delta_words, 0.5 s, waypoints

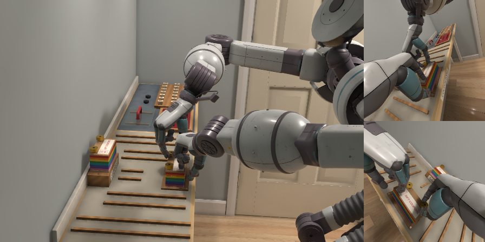R -7 606 1349, 6 100 -1, -91 5 -41, 6, tips 19 38 153, 25 76 155, 9 54 84. L 40 613 1237, -12 96 27, 51 29 -81, 18, tips 22 -32 153, 22 -85 155, 9 -54 93. Base. Camera 681, 2 35 94, 100 -4 0

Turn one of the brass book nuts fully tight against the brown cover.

R near 2 cw 8 close 6t508529490i504473490m500500495 L left 1 down 1 away 1 close 2t500500500i500503498m500500500 B500500500
